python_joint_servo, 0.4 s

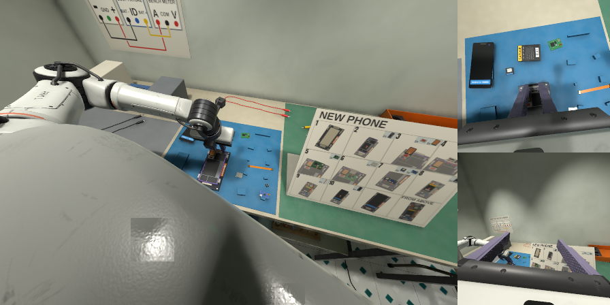R joints 9 46 65 137 -61 84 17, 314 -279 470, 69 72 -7, 67 -67 -31, 128. L joints 68 66 -89 128 -130 80 88, 420 293 41, 33 13 -93, 36 -93 0, 26. Torso joints 388. Base. Head 35 53. Camera 130 42 525, 49 34 -80, 58 -82 0
right.servo_j([0.164, 0.806, 1.129, 2.394, -1.069, 1.474, 0.295])
right.gripper.move(0.128)
left.servo_j([1.194, 1.149, -1.550, 2.232, -2.262, 1.389, 1.534])
left.gripper.move(0.026)
torso.move(0.388)
base.move(0.000, 0.000, 0.000)
head.move(0.613, 0.933)

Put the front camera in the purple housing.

left.servo_j([1.216, 1.153, -1.530, 2.249, -2.229, 1.418, 1.529])
left.gripper.move(0.027)
head.move(0.611, 0.932)
